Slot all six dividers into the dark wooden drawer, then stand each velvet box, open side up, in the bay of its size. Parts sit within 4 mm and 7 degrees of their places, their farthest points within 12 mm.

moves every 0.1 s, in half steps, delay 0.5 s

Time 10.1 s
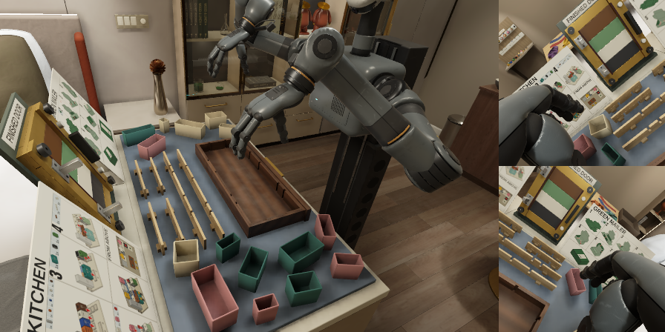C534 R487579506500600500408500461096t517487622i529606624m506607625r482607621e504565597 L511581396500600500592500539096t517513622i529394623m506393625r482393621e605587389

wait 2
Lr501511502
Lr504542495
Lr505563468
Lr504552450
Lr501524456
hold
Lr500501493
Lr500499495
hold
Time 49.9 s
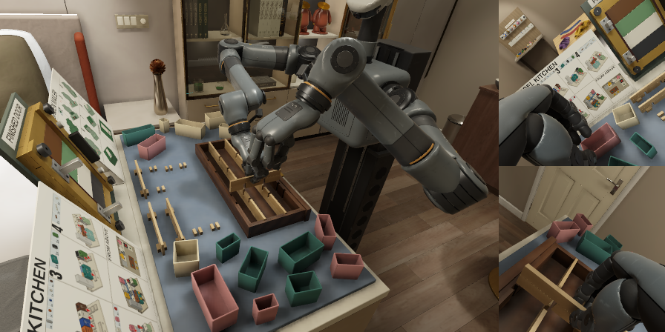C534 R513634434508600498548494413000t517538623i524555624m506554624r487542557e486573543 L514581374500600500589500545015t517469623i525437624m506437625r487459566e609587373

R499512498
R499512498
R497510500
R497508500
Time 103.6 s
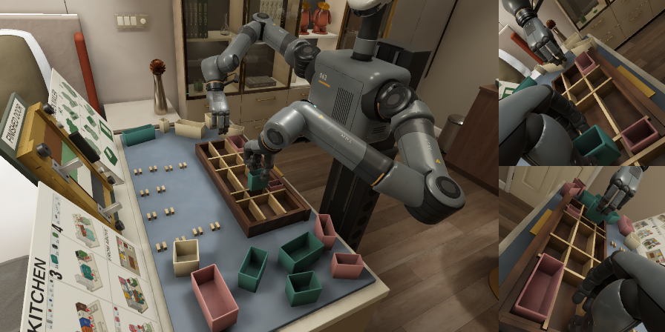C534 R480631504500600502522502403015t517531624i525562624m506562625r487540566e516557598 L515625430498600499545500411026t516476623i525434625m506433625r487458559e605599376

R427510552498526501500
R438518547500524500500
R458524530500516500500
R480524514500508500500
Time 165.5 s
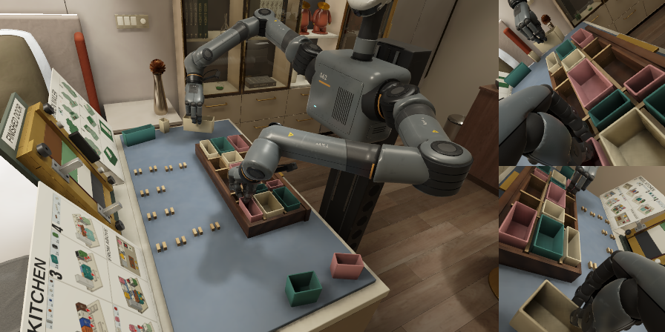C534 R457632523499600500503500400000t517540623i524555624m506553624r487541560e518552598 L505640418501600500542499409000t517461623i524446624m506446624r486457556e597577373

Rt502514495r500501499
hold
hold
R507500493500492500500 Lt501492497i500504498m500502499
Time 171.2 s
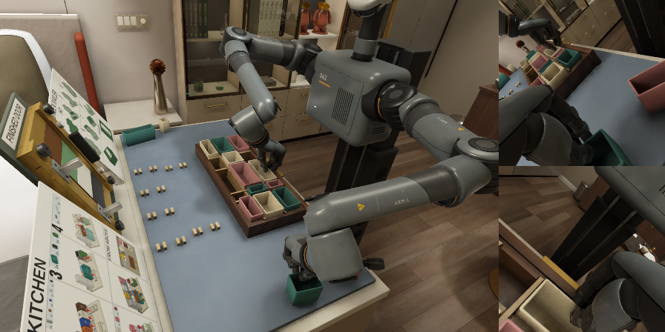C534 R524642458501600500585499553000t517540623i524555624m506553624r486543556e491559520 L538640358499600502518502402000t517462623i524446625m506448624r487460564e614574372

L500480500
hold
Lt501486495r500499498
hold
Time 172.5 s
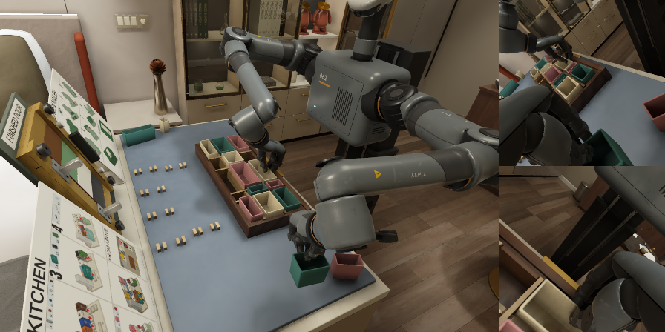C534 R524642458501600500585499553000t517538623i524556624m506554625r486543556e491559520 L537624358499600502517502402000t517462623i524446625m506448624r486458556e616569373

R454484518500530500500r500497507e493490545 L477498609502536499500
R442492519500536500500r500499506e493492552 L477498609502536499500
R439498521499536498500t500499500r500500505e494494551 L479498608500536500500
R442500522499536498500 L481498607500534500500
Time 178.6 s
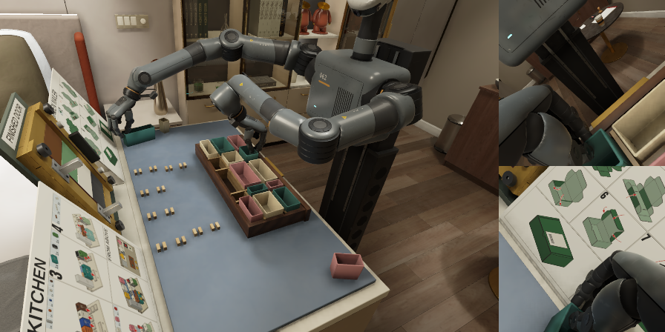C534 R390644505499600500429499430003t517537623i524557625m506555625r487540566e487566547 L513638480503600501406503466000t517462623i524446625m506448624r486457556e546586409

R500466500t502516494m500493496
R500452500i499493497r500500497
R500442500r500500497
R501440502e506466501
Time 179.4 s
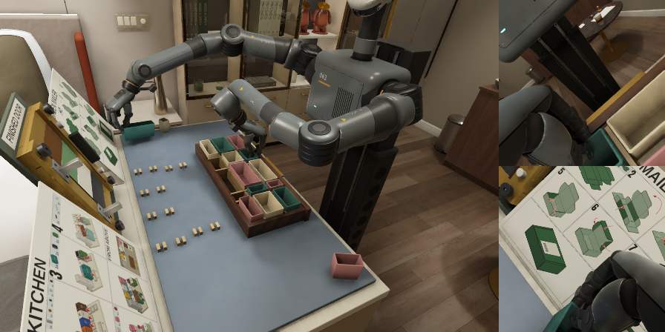C534 R390636505498600500429499430000t517539623i524555624m506552624r487540563e488563549 L513640480503600501406503466000t517462623i524446625m506448624r486457556e546588410

hold
hold
R516500488500494500500r500501499 L500500500t501493498i500504498m500503499
R534498476502488499500 Lt501500500i500501500m500501500
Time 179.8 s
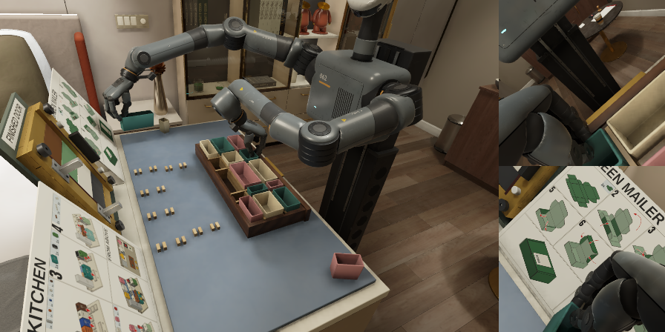C534 R390626505498600500429499430000t517539623i524554624m506552624r487540559e489557550 L513640480502600501406503466000t517462623i524446625m506448624r486457556e546588410

R555498463502482499500 L500498500t500501500i500499500m500499500
R571496452499474498500 L500492500t500501500i500498500m500498500
R583498444500470497500e515466521 L500472500t500502500i500498500m500497500e498480497
R589498439502468499500e515464514 L502454496500498500500t500499500i500501500m500500499
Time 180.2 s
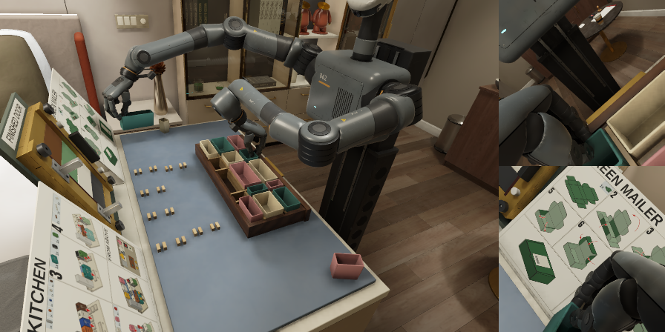C534 R391626505498600500429499429000t517539623i524554624m506552624r487541558e489556550 L513640480503600501406503466000t517462623i524446625m506448624r486457556e546588410

R591498438502468499500e514472512 L513458476500492500500t500504500i501495500m500494500r500501501
R591498438500468497500e511480509 L524470451500486500500t500505500i501493500m500492500r500501505
R590496436500468497500 L537482427500480500500r500503506
R588496437502468499500 L545492411500474500500r500502507
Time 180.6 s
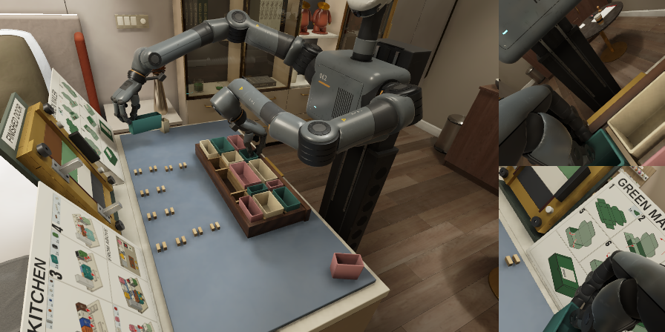C534 R403626496499600500441500419000t517539623i524554624m506552624r487542557e491551555 L513639480503600501406503466002t517464623i524445625m506446625r486457556e546588410

R589498439502468499500 L549498406499472498500r500501505
R589496439502468499500e502488489 L550500408499472498500r500500504e592488422
R589498439502468499500e502488482 L549500406499472498500e599482429
R591498438500468497500e499490478 L549500406500472500500e605480440
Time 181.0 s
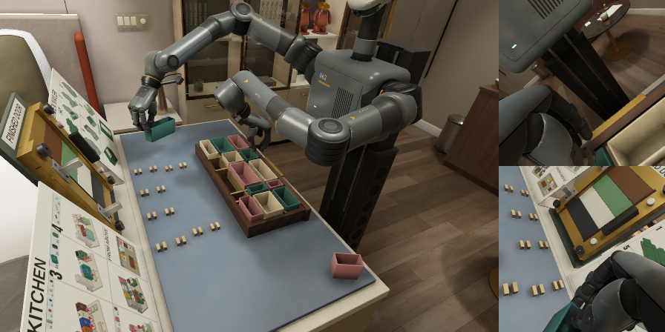C534 R423626483500600501462501407000t517539623i524554624m506552624r487542557e494545557 L516631473502600501409502459012t517468623i525439625m506440625r487458559e550584403

R591498438500468497500e498494477 L547500408500472500500e606478452
R589498439502468499500e497496472 L547500408499472498500e608472462
R589498439502468499500e496498466 L549500406499472498500e606468473
R587498440502468499500e496498463 L547500408499472498500e606464483
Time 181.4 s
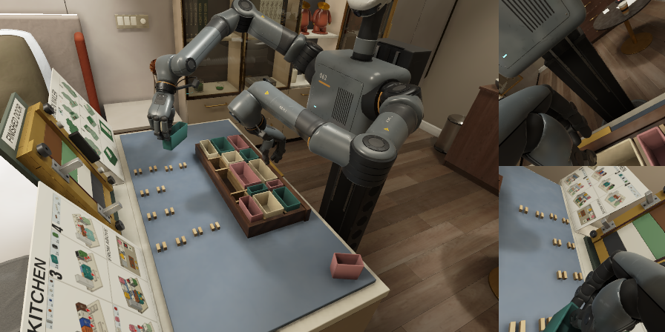C534 R442625470499600502485502401000t517539623i524554624m506552624r487542557e495542557 L527630453501600502420502441015t517469623i525437625m506437625r487460566e568583385

R589498439502468499500e497500458 L546500406500472500500e600460492
R591498438500468500500e496502453 L549500406500472500500e594456502
R588498437500468500500e498502450 L547500408499474498500
R587500440502468499500e499506444 L549500406499472498500
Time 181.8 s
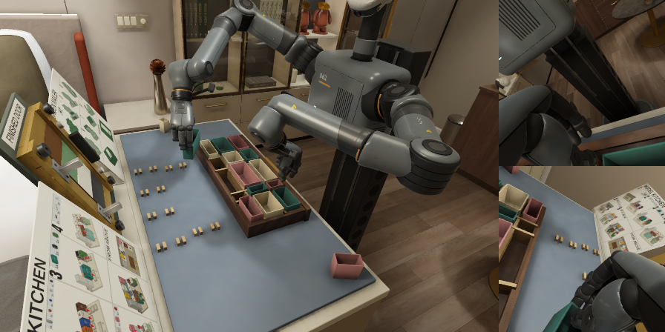C534 R461625456500600503509503400000t517539623i524554624m506552624r487542557e495540551 L537630433501600502434502425015t517469623i525437625m506437625r487460566e591578374

R583504444502470499500e499510444 L547500408499472498500
R574508449500474500500e500512448 L546500406499472498500
R555514463500480500500e501512457 L546500406500472500500
R533518477500488500500 L547502408500472500500
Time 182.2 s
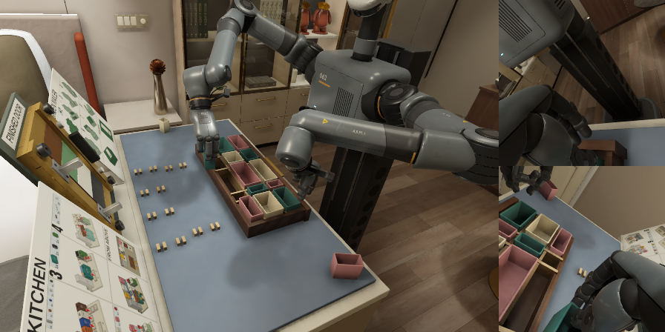C534 R480624443499600504533504406000t517539623i524554624m506552624r487542557e494540543 L548630413500600503451502413015t517469623i525437625m506437625r487460566e614569373

R513512491 L543508415499476498500
L537514424497478500500
L527520449497484500500
L515522472499492498500
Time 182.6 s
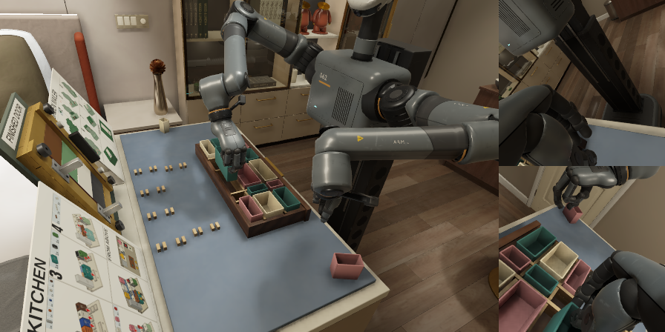C534 R497625431498600504552505415000t517539623i524554624m506552624r487542557e494541531 L558631392500600503471503404015t517469623i525437625m506437625r487460566e629560377

L505516489
hold
hold
hold
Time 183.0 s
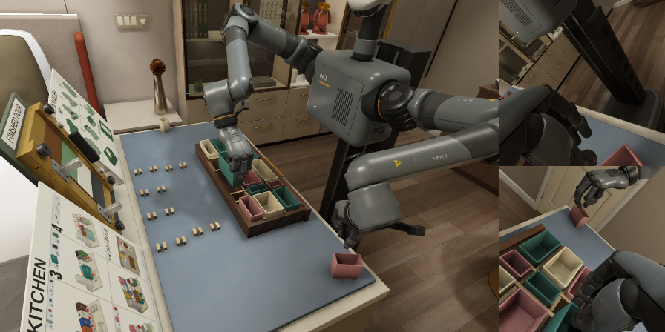C534 R500627429498600504555505417000t517539623i524554624m506552624r487542557e495543527 L567633375499600502488502401015t517469623i525437625m506437625r487460566e636555381

hold
R500512500501500502500 L500512500
R499526498 L500526500t500498500i500504500m500503500
R499532498503500500500 L502532499500498500500t500496500i499506500m500505500
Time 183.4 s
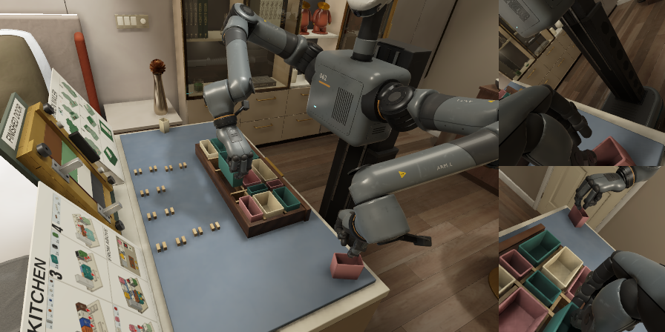C534 R500627429498600504555504416000t517539623i524554624m506552624r487542557e495543527 L568636372500600502490502401015t517469623i525437625m506437625r487460566e636556380

R499532498 L500528500t500496500i499506500m500505500
R500536500 L501516502t500496500i499507500m500505500
R501540502 Lt500496500i499506499m500505500
R501536502e499510488 Lt500496500m500505500
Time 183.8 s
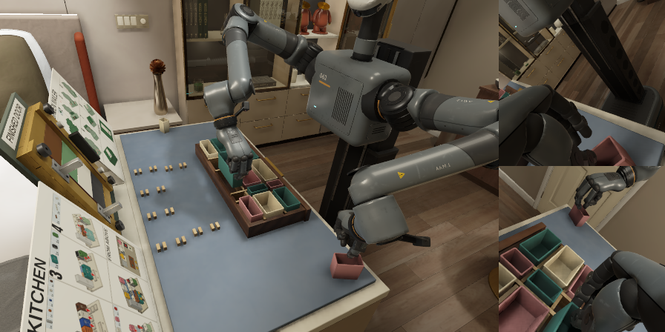C534 R500629429498600505555505416000t517539623i524554624m506552624r487542557e495543527 L568637373500600502490502401015t517469623i525437625m506437625r487460566e636556380

R500526500 L500500500t500499500m500502500
R500514500 Lt500495498i500504499m500502498r500500499
R501508502 L500498500t501489496i499506498m500504497r500500497
L498492501t502485494i499508497m500506496
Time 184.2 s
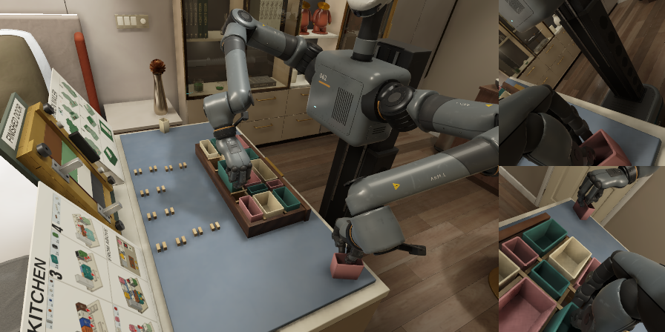C534 R500637429498600506555506417000t517539623i524554624m506552624r487542557e494547524 L568642372500600502491502400004t517465623i524445625m506444625r487460566e635558379

L498482501t502486495r500500497
L500466500t502486495i499509496r500500497
L500452500i499509497
L499444498r500500497
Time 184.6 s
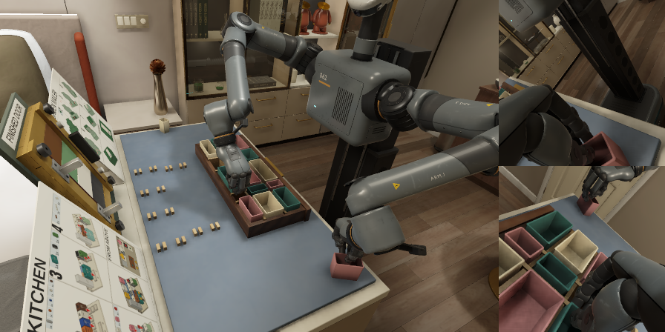C534 R500641429498600505555506417000t517539623i524554624m506552624r487542557e493549522 L568642372500600502491502400000t517463623i524447625m506446624r487460566e635558379

L499442498
L498450501m500505498r500499497
L498462501
L500480500
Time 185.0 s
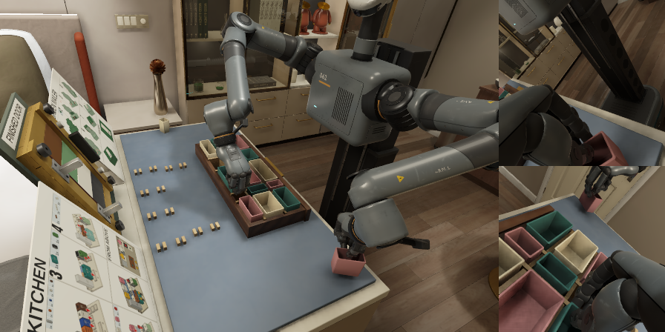C534 R500641429498600505555506417000t517539623i524554624m506552624r487542557e493549523 L568637373500600502491502400000t517462623i524448624m506447624r487460562e635556380

Lr500499498
hold
hold
R500502503t500507498i500497499m500497499 L490500510500494500500
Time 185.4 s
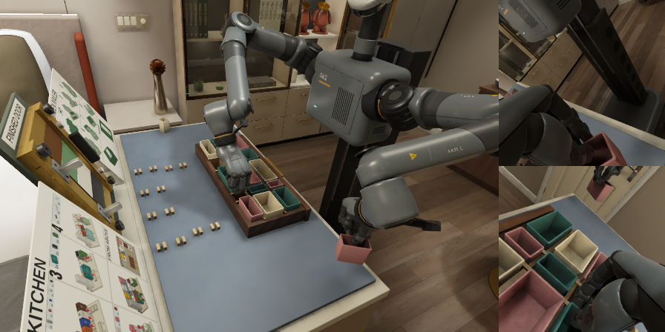C534 R500641429498600505555506416000t517539623i524554624m506552624r487542557e493549523 L568625373500600502491502400000t517462623i524448625m506447624r487459559e638552382

R500500503t500499500i500499500m500499500 L480500520500488500500
R500498500i500501500m500501500 L467498533500478500500
R500490500t500499500i500502500m500502500 L458498545500470500500
R501470502t500499500i500503500m500503500 L451498552500466500500
R500452503500502500500t500501500i500499500m500500499 L448498554502464499500
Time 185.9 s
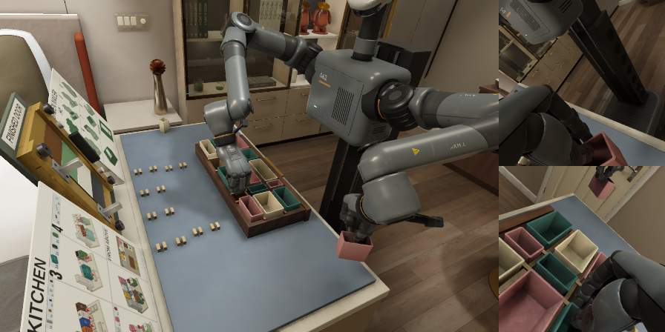C534 R500641429498600505555506416000t517539623i524554624m506552624r487542557e493549523 L568624373500600502491502400000t517462623i524448625m506447624r487458556e638552383

R490454514501510502500t500496500i500504500m500506500r500500501 L446498556503464500500
R479468530502520503500t500495500i500505500m500508500r500499505e513456528 L446500556501464502500
R469484542504530502500i501506500r500498506e516450530 L446500556500462500500
R463492548506536501500r500498506e519452530 L446498556500462500500
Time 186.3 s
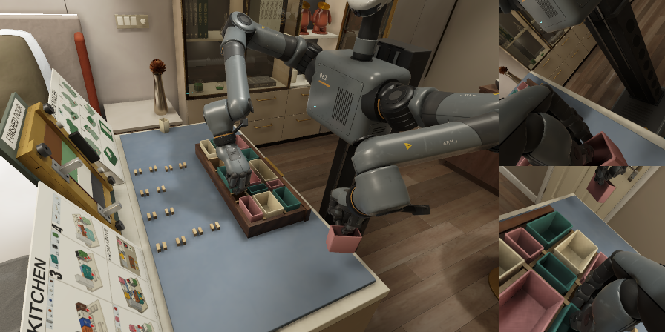C534 R500641429498600506555506417002t517537623i524556624m506554625r487542557e493549523 L562624379500600502506502400000t517462623i524448625m506447624r487458556e638552383

R461498552506538501500r500499505e521454527 L446498556501464502500
R461500552507538503500t500499500e527452520 L446500556501462502500
R460500551507538503500e529454514 L448500554500462500500
R460500551506538501500e530456508 L448498554500464500500
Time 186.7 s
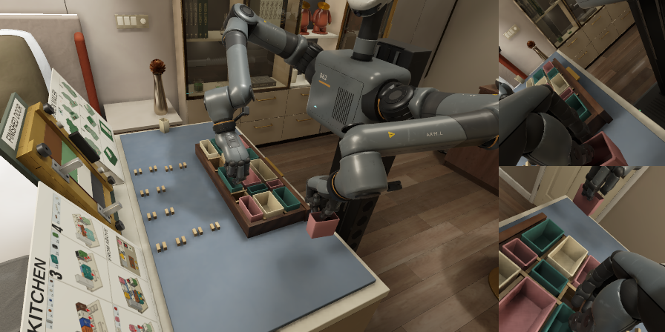C534 R498632432497600507548507413009t517534623i525559624m506559624r487542559e495542528 L550624391500600503532503405000t517462623i524448625m506447624r487458556e637552382

R460498551506538501500 L446498556501464502500
R460500551506536501500 L446498556501462502500
R459500553506538501500 L445500557501462502500
R459500553507538500500 L445500557500464503500e454532481
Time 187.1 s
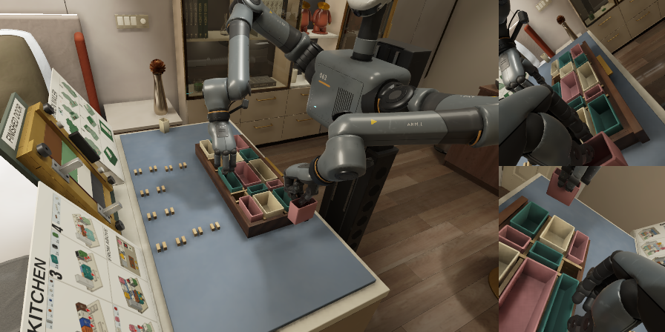C534 R490631443498599511523511403015t517531623i525563624m506563624r487540566e499532533 L538624402499600503557503418000t517462623i524448625m506447624r487458556e635554381

R460500551507536500500e522478499 L446498556500464503500
R460500551507536500500 L446498556500462503500
R458500552506538498500e513486505 L446500556501462502500
R460500551506538498500e494502533 L445498554501462502500
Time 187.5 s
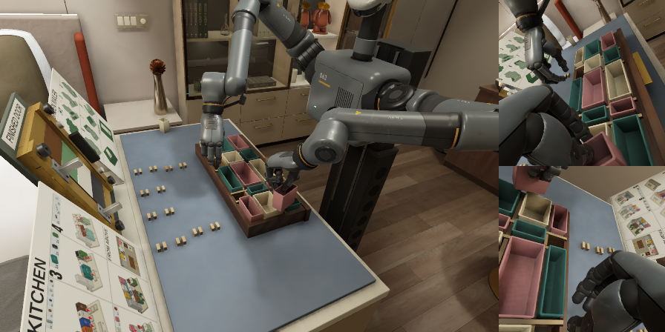C534 R481631454501599515495515401015t517531623i525563624m506563624r487540566e506523535 L527623414499600504577503437000t517462623i524448625m506447624r487458556e630558378

R461502552506536498500e480518558 L445498554498462501500
R459502556505538497500e479522564 L445498557498462501500
R458500555503538498500e485522558 L445500557500464503500
R459500553503538498500e487522554 L446500556501462502500
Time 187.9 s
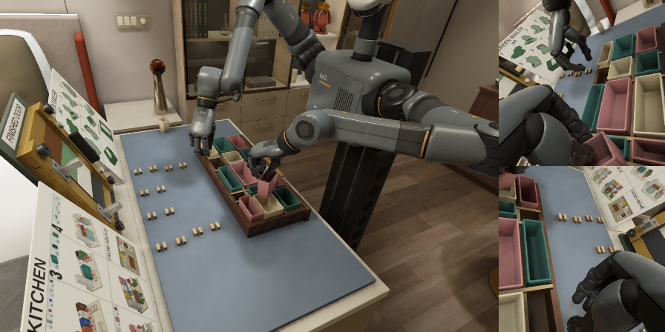C534 R473631466507598519468520407015t517531623i525563624m506563624r487540566e511518535 L515623426498600504592504460000t517462623i524448625m506447624r487458556e619567373

R463500551502538499500e491524556 L448500554501462502500
R461498552500538503500e493524556 L448498554500464503500
R461500555498538504500e496526560 L446500556498464501500
R462500557496538505500e497528558 L446500556500464500500i499509496m500504499r500499500
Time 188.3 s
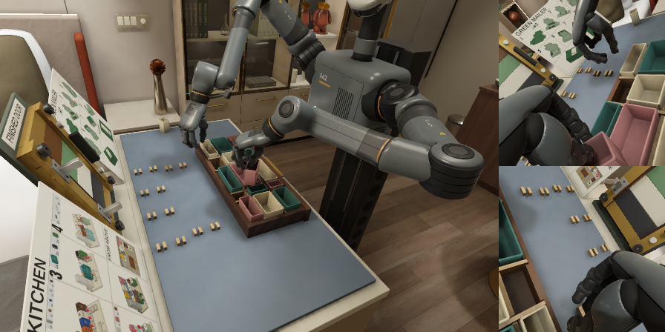C534 R464631477514597520444524421015t517531623i525563624m506563624r487540566e508520545 L503623438496600503599504487000t517462623i524448625m506447624r487458556e599579373

R464500553496536508500e500532559 L449502553501466502500
R466500552497536507500e501536556 L455506547500468503500
R464500550497536507500e501540553 L468512535498476501500
R463500551499538508500e502542550 L481514521500486500500
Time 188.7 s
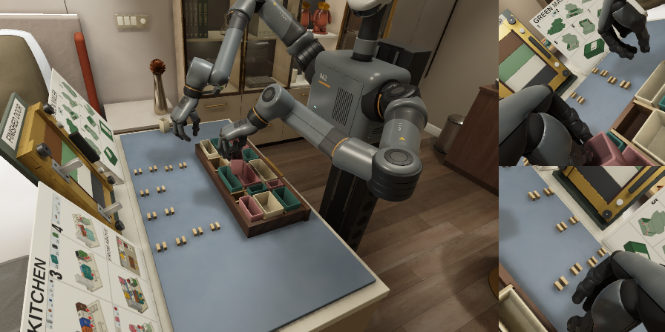C534 R455631488519597516424525440015t517531623i525563624m506563624r487540566e506525557 L492623449494600503599506515000t517462623i524448625m506447624r487458556e577587380

R462500554499538508500e503540545 L491510509
R463498551499536508500e502536538 L498504501501498502500
R464500550501536509500e502534530
R466500552501538509500e501534526 L502500499500500500500
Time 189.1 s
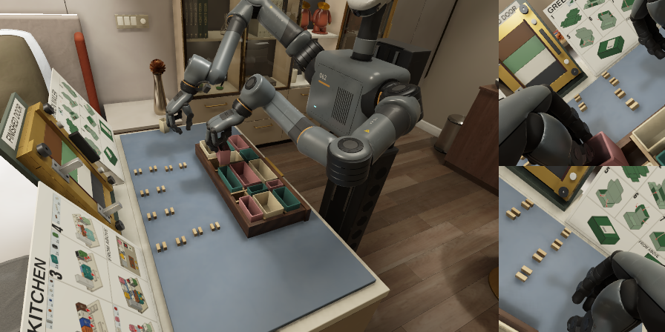C534 R447631500518598508409520463015t517531623i525563624m506563624r487540566e505532570 L481623461493600501592506539000t517462623i524448625m506447625r486457556e559589394

R464500553501538509500e500530520
R463500551500536507500e498526514
R463500551502536506500e496522508
R463500551503538508500
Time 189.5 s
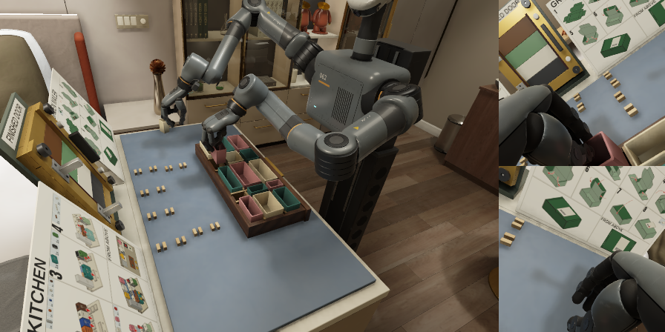C534 R439631511514599502401514490015t517531623i525563624m506563624r487540566e506541580 L478625464493600501589506546000t517462623i524448625m506447625r486457556e555590398

R463500551504538509500
R463502548505536507500
R465506547505536507500
R468514545505532507500
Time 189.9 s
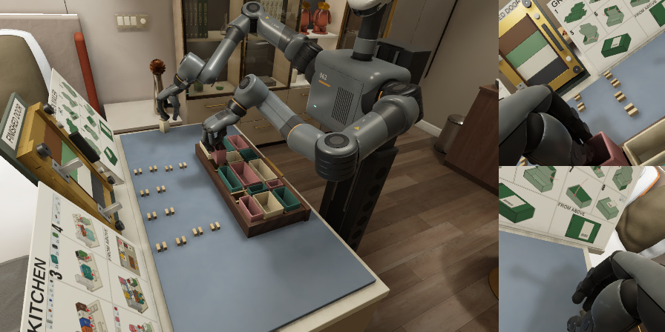C534 R430631522508600500402508518015t517531623i525563624m506563624r487540566e506547584 L478625463493600501589506546000t517462623i524448625m506447625r486457556e555590398

R478524531503522505500
R487528516502512503500
R496518505
hold
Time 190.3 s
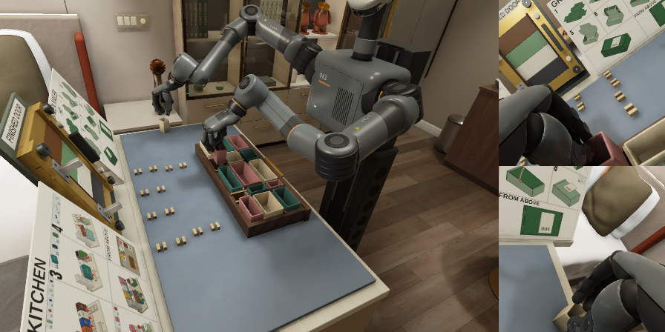C534 R422631533502600501410502544015t517531623i525563624m506563624r487540566e504550583 L478626463493600501589506546000t517462623i524448625m506447625r486457556e555590398

R502500499500500500500
hold
R500502500 L500502500
R500512500 L498512501494498499500t503486495m500505497
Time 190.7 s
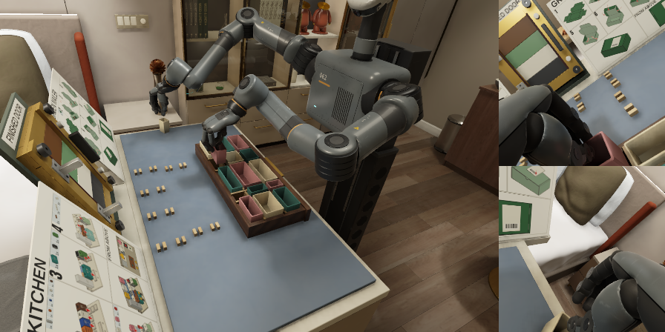C534 R417636540499600503419498559015t517531623i525563624m506563624r487540566e501552580 L478626463493600501589506546000t517462623i524448625m506447625r486457556e555590398

R500524500t500502500i500499500m500498500e494502492 L500524503488494501500
R500530500t500504500i500496500m500495500e492504489 L500530503491496501500
R500528500t500504500 L500532500
R500516500t500504500i500496500m500495500 L502538499
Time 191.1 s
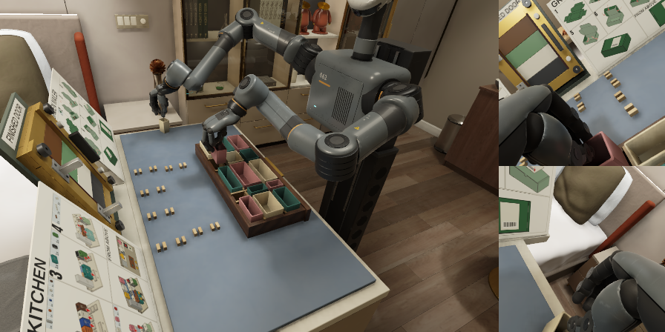C534 R417637540499600503420497560015t517531623i525563624m506563624r487540566e501552580 L478625463493600501589506546000t517462623i524448625m506447625r486457556e555590398

Rt500504500i500496500m500495500 L502542499
R502500499t500504500i500496500m500495500 L502534499
Rt500504500i500496500m500495500 L500526500
Rt500504500i500496500m500499500 L500516500
